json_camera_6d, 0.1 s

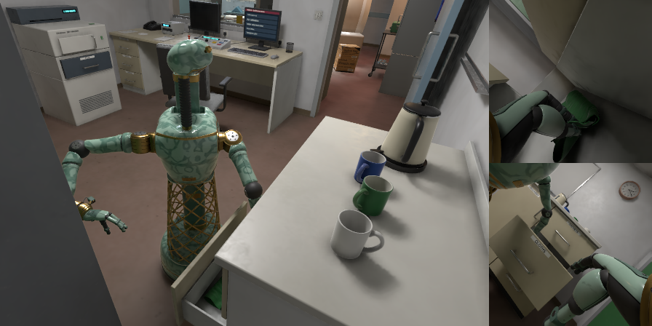R -475 248 1021, 49 80 34, 82 -29 -49, 81, tips 13 -11 103, 18 89 104, 4 89 105. L -39 465 1158, -31 89 32, 55 -10 83, 0, tips 9 -31 106, 15 -41 105, 2 -41 106. Camera 1440, 6 -83 -56
{"right": {"position": [-0.475, 0.248, 1.021], "rotation": [0.294, -0.523, 0.800, 0.821, -0.291, -0.491], "gripper": 0.081, "thumb": [0.013, -0.011, 0.103], "index": [0.018, 0.089, 0.104], "middle": [0.004, 0.089, 0.105]}, "left": {"position": [-0.039, 0.465, 1.158], "rotation": [-0.772, -0.437, 0.462, 0.553, -0.103, 0.827], "gripper": 0.000, "thumb": [0.009, -0.031, 0.106], "index": [0.015, -0.041, 0.105], "middle": [0.002, -0.041, 0.106]}}

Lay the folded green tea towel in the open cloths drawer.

{"right": {"position": [-0.475, 0.248, 1.021], "rotation": [0.294, -0.523, 0.800, 0.820, -0.291, -0.492], "gripper": 0.081, "thumb": [0.013, -0.010, 0.103], "index": [0.018, 0.090, 0.104], "middle": [0.003, 0.089, 0.106]}, "left": {"position": [-0.039, 0.465, 1.158], "rotation": [-0.772, -0.437, 0.462, 0.553, -0.102, 0.827], "gripper": 0.000, "thumb": [0.015, -0.052, 0.098], "index": [0.016, -0.029, 0.100], "middle": [0.004, -0.034, 0.102]}}
